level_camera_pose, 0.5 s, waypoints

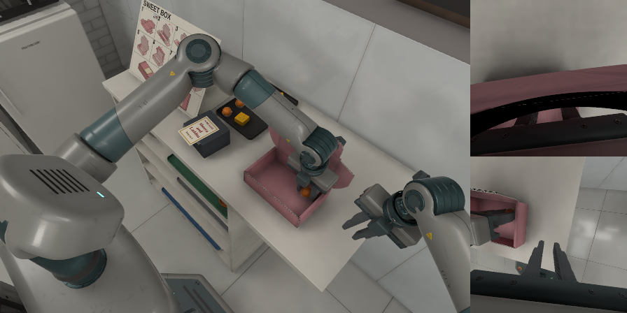R 289 707 296, -18 97 19, 66 26 -70, 22. L 213 793 452, 11 99 11, 69 0 -73, 36. Camera 819, 0 80 59, 100 0 0
R572677324482597519566526430022 L553698363511599511569500427036

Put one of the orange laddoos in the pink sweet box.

L553700363511599511569500427033
